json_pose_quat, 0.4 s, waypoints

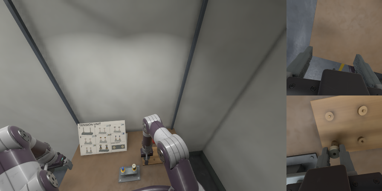R 393 -131 62, 0 0 -100, -9 -100 0, 25. L 380 429 237, 0 0 -100, 0 -100 0, 94. Base. Camera 30 -18 959, 81 -19 -56, -23 -97 0
{"right": {"position": [0.393, -0.131, 0.062], "rotation": [0.000, 0.999, -0.047, 0.000], "gripper": 0.025}, "left": {"position": [0.380, 0.429, 0.237], "rotation": [0.001, 1.000, 0.000, -0.001], "gripper": 0.094}, "base": [0.000, 0.000, 0.000]}

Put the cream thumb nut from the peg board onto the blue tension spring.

{"right": {"position": [0.386, -0.104, 0.127], "rotation": [0.001, 0.949, 0.316, -0.003], "gripper": 0.019}}
